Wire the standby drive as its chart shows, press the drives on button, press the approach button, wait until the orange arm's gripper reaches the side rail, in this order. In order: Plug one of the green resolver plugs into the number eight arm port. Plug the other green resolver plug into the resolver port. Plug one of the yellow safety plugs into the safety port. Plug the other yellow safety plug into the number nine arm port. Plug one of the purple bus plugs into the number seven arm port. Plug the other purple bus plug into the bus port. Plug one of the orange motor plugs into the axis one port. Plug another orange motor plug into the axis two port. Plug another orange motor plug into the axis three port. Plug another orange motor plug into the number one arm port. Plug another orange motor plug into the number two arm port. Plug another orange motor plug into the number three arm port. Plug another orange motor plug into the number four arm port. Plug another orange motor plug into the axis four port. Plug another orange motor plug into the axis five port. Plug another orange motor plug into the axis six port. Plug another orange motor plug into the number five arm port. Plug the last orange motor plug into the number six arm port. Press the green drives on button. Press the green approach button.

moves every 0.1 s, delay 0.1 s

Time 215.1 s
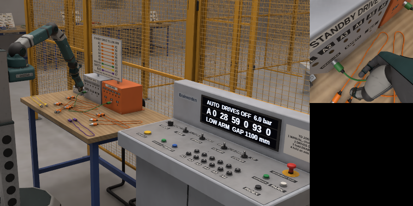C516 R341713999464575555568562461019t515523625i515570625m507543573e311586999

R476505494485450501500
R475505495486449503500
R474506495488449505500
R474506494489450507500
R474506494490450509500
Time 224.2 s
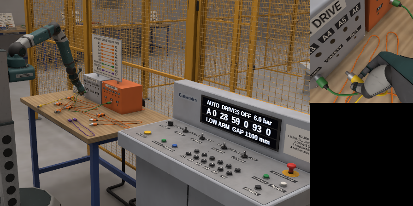C516 R351719999483566573561565456005t519533624i515561625m507545563e317587999

R520511510502504500500
R511505505
R504502501
R501500499
hold
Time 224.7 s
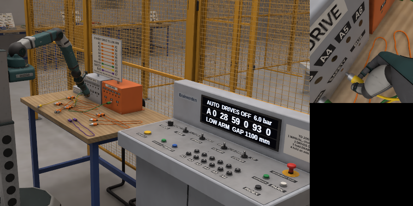C516 R360724999489563577557568453005t518533624i515561625m507545563e320596999

hold
Rt499523491
R501500500501501499500
R503499502505502497500
R504499502506502496500
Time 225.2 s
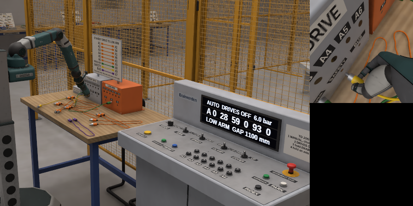C516 R360724999490562578557568454005t517533624i515561625m507545563e320596999

hold
R501500500
hold
hold
R501500501500505503500
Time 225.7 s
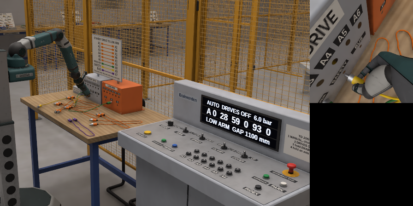C516 R361723999493558581559568456005t515533624i515561625m507545563e320596999

R501500501500509507500
R500499501499507505500
hold
hold
hold
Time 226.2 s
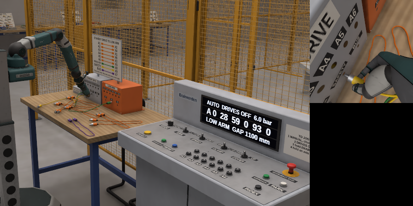C516 R362723999496558581550572451005t515533624i515561625m507545563e320596999

R501500501499501501500
R503500502498501502500
R504500503498501502500
R504500503
R503499502t504523492i505475489
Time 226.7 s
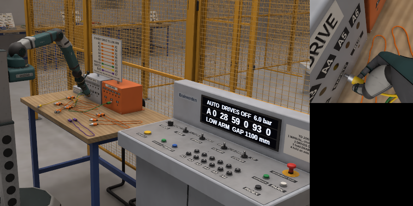C516 R362723999496560580547572449005t515533624i516561625m507545563e320597999

hold
R501500500
hold
Rt504527489i505473487
R502499502t505534484i507467482
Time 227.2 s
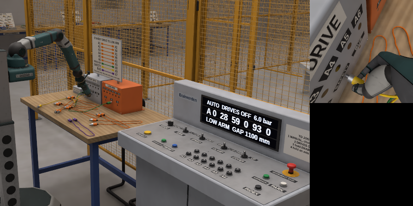C516 R363723999496560580547572449006t515532624i515560625m507545563e320597999

R504499504t505535483i507466481
R506499505t506536483i507464481
R507498506
R506499507
R507499507
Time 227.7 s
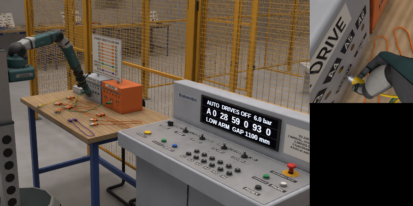C516 R364723999496561580547571448005t514533624i515561625m507545563e321598999

R509498508
R510498509501500499500
hold
R507498507t507536482
R505498505
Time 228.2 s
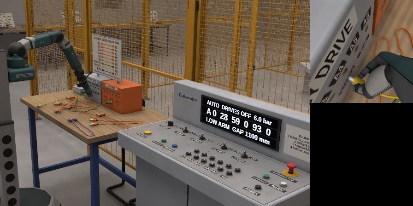C516 R366723999496561579547571448005t513533624i515561625m507545563e321599999

R501498503
R500499501
R499500499
R499500499
hold
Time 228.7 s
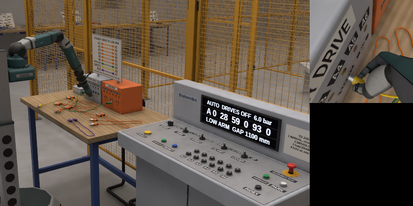C516 R365723999496560580547571448005t514533624i515561625m507545563e321599999

hold
R499499500
hold
hold
hold
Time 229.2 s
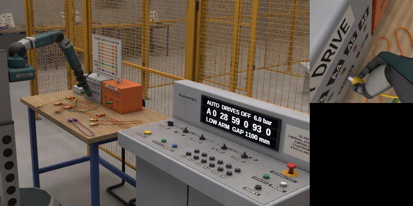C516 R365723999496560580547572449005t514533624i515561625m507545563e321598999

Rt504535482
hold
hold
hold
hold
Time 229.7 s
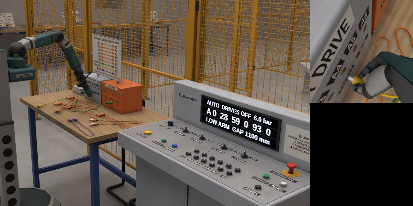C516 R365723999496560580547572449005t514533624i515561626m507545563e321598999

hold
hold
hold
hold
hold
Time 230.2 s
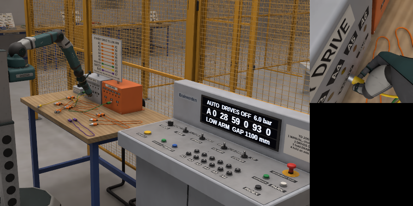C516 R365723999496560580547572449005t514534624i515561626m507545563e321598999

hold
hold
Rt503535483i508463480
hold
hold
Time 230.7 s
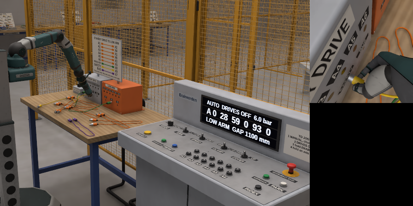C516 R365723999496560580547572449005t514534624i515561626m507545563e321598999

hold
hold
hold
hold
hold
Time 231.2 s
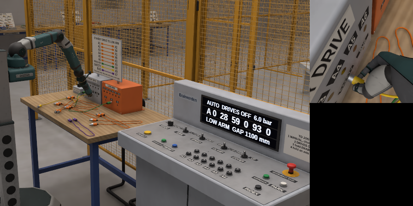C516 R365723999496560580547572449005t514533624i515561626m507545563e321598999

hold
hold
hold
hold
hold
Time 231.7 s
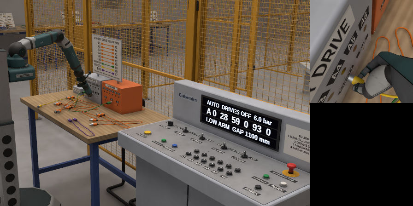C516 R365723999496560580547572449005t514534624i515561626m507545563e321598999

hold
Rt502535483
hold
hold
hold
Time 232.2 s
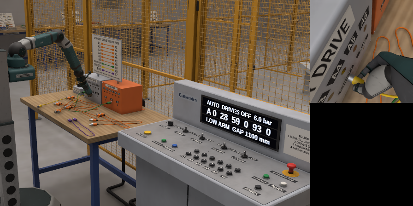C516 R365723999496560580547572449005t514534624i515561626m507545563e321598999

hold
hold
hold
hold
hold
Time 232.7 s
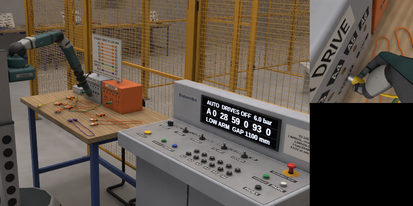C516 R365723999496560580547572449005t514534624i515561626m507545563e321598999

hold
hold
hold
hold
hold
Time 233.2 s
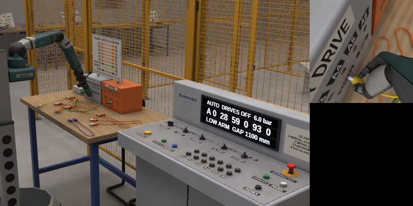C516 R365723999496560580547572449005t514534624i515561626m507545563e321598999

hold
hold
hold
Rt501535483i507463479
hold
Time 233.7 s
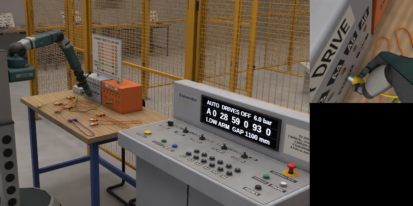C516 R365723999496560580547572449005t514534624i515561626m507545563e321598999

hold
hold
hold
hold
hold
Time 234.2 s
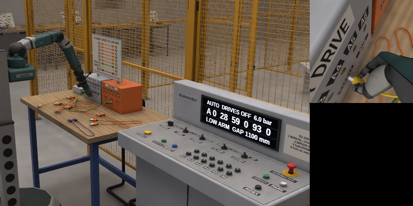C516 R365723999496560580547572448004t513534624i516561626m507545563e321599999

hold
hold
hold
hold
R500499500t500522492i504476490
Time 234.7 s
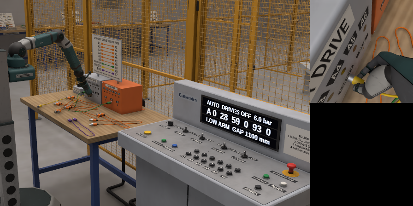C516 R365723999496560580547572448004t513534624i516561626m507545563e321599999

R501499501t500504499i501496499
Rt501498500i501502500
R500499500t501497500i501504500
R499496495t500492500i500507500m500500502
R498492488t501489500i500509499m500499505
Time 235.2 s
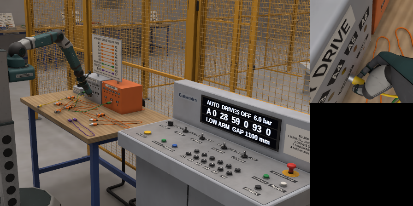C516 R365723999496560580547571449008t514531624i516565626m507545563e321599999

R494486481499498499500t501492500i499506499m500498507
R488481476498493496500i499502500m499499508
R477481476495478491500t501500500
R466484478492464485500m499500504
R459493482491457482500m500500502
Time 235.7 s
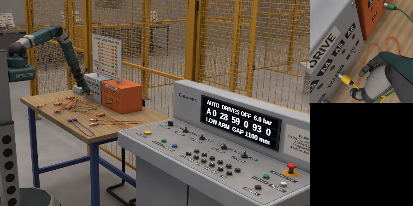C516 R359715999488564576560566454021t515522624i515572626m506543572e320586999

R456502486490455481500
R455506488490454480500
R454507489490454480500
R454506489490454480500
R453506490491454479500
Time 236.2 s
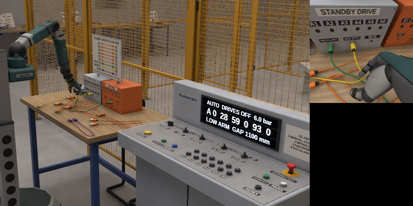C516 R336716999465584540594532515020t515523624i515572626m506543574e314579999

R453507490492454479500
R453508489492454479500
R453508488492454478500
R453507488493454478500
R453507488495455478500
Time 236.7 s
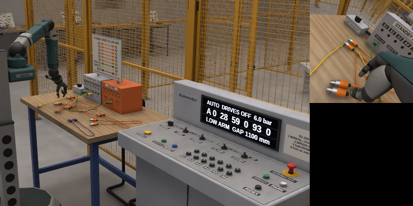C516 R312721999487599501557507582020t515523624i515572626m506543574e303579999

R453508487496455478500
R454508486496455477500
R455509485497455477500
R456509484499455476500
R459508484500458478500
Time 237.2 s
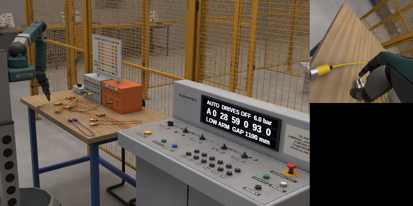C516 R290724999533595501477507597020t515523624i515572626m506543574e285584999

R474505490500474486500
hold
R498501500500499500500
hold
hold
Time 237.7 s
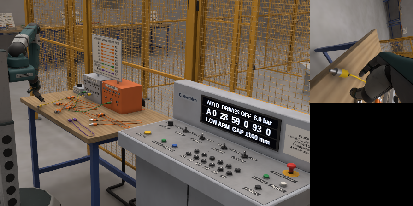C516 R280727999549586518442516580020t515523624i515572626m506543574e275589999

hold
R494503495499500502500t500497501i500502500
R489507490498500503500
R489511489498500503500t500498500
R492515492m500500501
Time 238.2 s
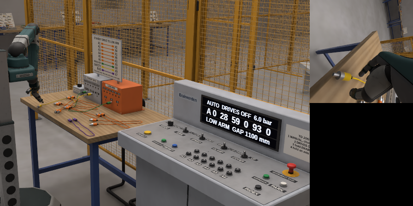C516 R277728999547587517442516580023t515520625i515573626m506543574e273590999

R495516494499500501500
R497515496
R499509498
hold
hold
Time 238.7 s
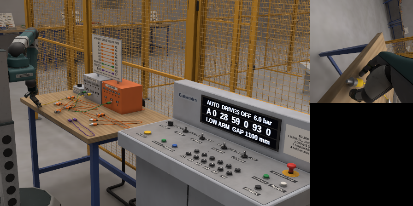C516 R275735999545588516442516580023t515520624i515573626m506543574e271598999

R500502500t500505500i500494500
hold
Ri501494500
R501502499t500504500i501493500
Ri501493499
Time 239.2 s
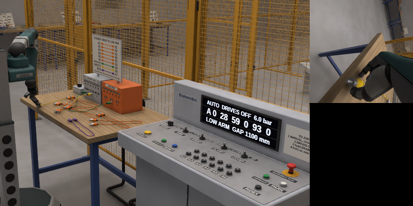C516 R274735999545588516442515580017t515525624i514570626m506543574e271598999

Rt500503500i501493499
Rt500504500i501493499
hold
Rt500501500i500498500
R502500499t501504499i501495499m500500498
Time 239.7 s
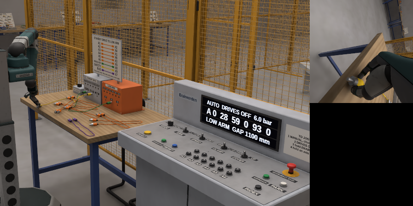C516 R274735999545588516442515580011t515528624i515565625m506543574e271598999

R502493502499501501500t501508497i502491497m500500497
R501484507500503502500t501509497i502490497m500500497
R501481521500506504500t500506499i500495499m500500497
R502485531500509506500t500500501i500500501m500500497
R502491523500507505500t500500501i500501501m500500497
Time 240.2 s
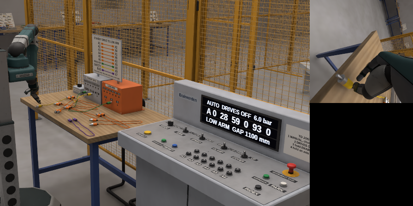C516 R275729999542590513447513584000t516536622i516556623m506543571e271591999

Rt499499502i499501502m500500504
Rt499501501i499500501
Rt499502501i499498501
R500500500t500504500i501495500
Rt500504500
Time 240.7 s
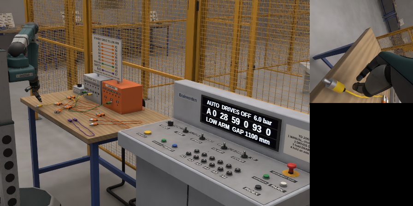C516 R275728999540591511450512586000t515536624i516557626m506543574e272588999

Rt500504500i501495500
Rt500504500
R500500499t500496500i499502500
R500501493501500500500t500484500i498517500
R500502486502499499500i499515500
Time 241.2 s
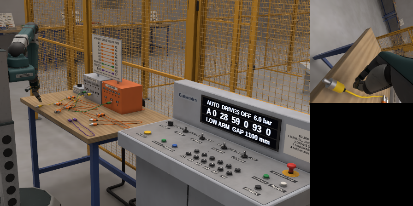C516 R275728999540591511450511586000t515538624i516553626m506543574e272588999

R501504482502499499500i499515499
R500506483502499499500i500507499
R499509486502499499500t500499500
R498513489
R498514493
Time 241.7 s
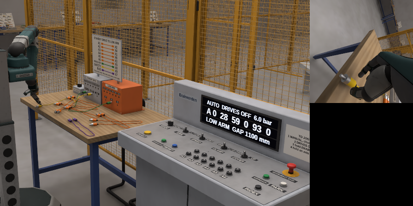C516 R275732999541590515448509585018t515524624i515570626m506543574e272594999

R498513497500500500500
R499508499
hold
R500501499500500500500
hold
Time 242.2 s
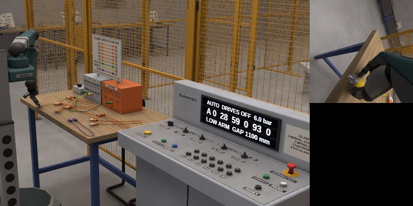C516 R274736999541590516448509585017t515524624i515570625m506543574e271600999

Rt500506500i500495500
R500502499
Rt500506500i500495500
Rt500505500i501493500
R501503499t500504500
